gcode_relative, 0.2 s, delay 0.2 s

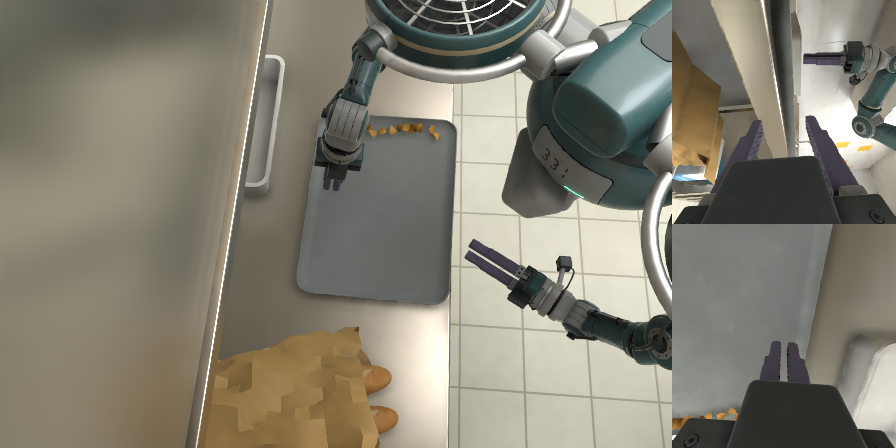R 318 -323 966, 12 -12 -98, 70 -70 17, 7. L 189 -60 893, 23 -97 0, 0 0 100, 50. Camera 620 149 2055, -21 -34 -92, -76 64 -6

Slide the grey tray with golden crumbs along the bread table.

T1 G91 G1 X21.6 Y-19.6 Z-16.3 A0.0 B0.0 C0.0 S8.5
T2 G91 G1 X1.1 Y-5.0 Z0.9
